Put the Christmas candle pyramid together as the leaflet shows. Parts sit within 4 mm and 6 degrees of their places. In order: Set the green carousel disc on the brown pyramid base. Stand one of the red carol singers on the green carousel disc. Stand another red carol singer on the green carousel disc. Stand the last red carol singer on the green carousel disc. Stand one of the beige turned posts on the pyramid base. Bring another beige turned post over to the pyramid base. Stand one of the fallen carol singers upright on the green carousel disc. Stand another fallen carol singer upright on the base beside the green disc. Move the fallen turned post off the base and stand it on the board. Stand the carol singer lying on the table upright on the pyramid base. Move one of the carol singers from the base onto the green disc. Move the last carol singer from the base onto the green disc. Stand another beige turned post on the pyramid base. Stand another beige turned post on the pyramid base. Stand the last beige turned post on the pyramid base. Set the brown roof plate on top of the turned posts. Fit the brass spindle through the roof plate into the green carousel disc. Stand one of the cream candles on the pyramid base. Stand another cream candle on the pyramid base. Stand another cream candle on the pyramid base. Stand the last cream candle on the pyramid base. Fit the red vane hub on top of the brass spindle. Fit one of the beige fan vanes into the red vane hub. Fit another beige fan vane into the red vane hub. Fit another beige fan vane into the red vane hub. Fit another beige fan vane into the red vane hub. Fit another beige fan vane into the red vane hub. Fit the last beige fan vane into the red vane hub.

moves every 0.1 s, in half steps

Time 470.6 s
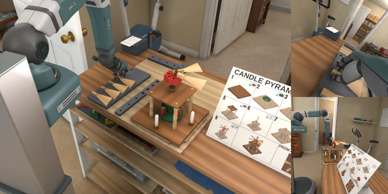C539 R466703538484597519565496576010t515534625i524559626m507559626e452567489

Rt500501500m500497500
Rt501507497i499497498m500498498
Rt501513495i498495497m499495497
Rt502518493i498494497m499493496
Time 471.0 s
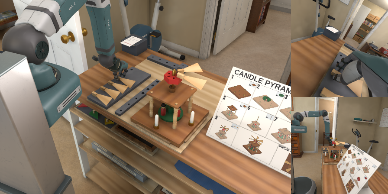C539 R466703538484597519565496576007t515535624i524558625m506558625e452567489

hold
Rt502515495i499492498
Ri499492497
hold
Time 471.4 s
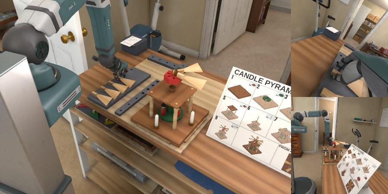C539 R466703538484597519565496576007t515536624i524558625m506558625e452567489

hold
R500488500
R500476500
R500460500
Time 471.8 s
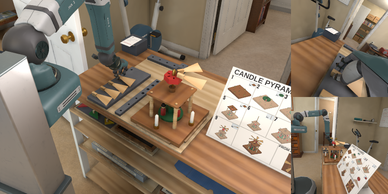C539 R466700538484597519565496576007t515536624i524558625m506558625e452565488

R501450496
R514436483500504500500
R527428465499510501500
R541426448500516503500
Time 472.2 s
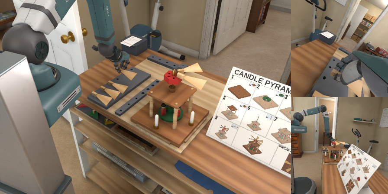C539 R470686533484597520568496573007t515536624i524558625m506558625e452553483

R552428436500520503500
R556432429500522503500
R559434426500522503500
R560436425500524503500
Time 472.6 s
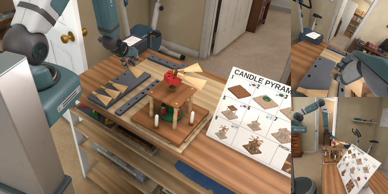C539 R481672519486596523579497561007t515536624i524558625m506558625e456539471

R560436425500524503500
R559434423500524503500
R557436422500524503500
R557436422500526503500
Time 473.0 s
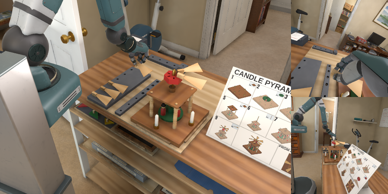C539 R492658504488596526589498546007t515536624i524558625m506558625e457527456

R557436422500526503500
R560436422500526503500
R561438420500526503500
R563444419500528503500
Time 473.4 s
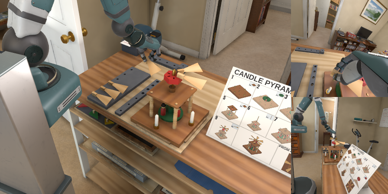C539 R504645488491595529596500528007t515536624i524558625m506558625e454517441

R565448416501528501500
R570452414501530501500
R572460414500530503500
R574474416500528503500
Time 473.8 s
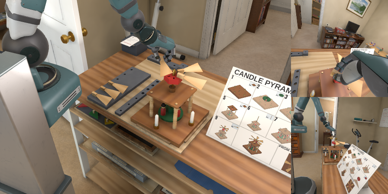C539 R517636472496595531600502508007t515536624i524558625m506558625e450512430

R574492421500526500500
R558522439500520500500
R537544461500512500500t501515495
R516544480500506500500
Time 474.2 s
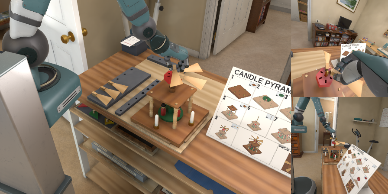C539 R527641462499595532600502496007t515536624i524558625m506558625e457514427

R507530490
R501514496
R501506499
hold
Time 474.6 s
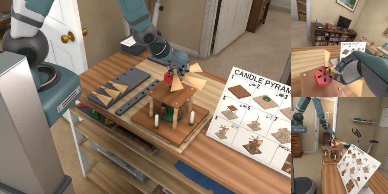C539 R528644461500595532600502495007t515536624i524558625m506558625e461517428

hold
hold
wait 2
R499506499501500499500
R497510500503502497500
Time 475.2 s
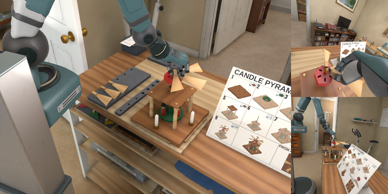C539 R527645461500595532600501495007t515536624i524558625m506558625e461517428

R497514500
R499514499
R500510500
hold
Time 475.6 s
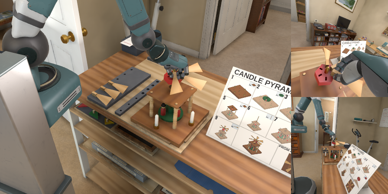C539 R527647461501594533600501494007t515536624i524558625m506558625e463518429

hold
hold
hold
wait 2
R499504499t500511496i499494498m500495497
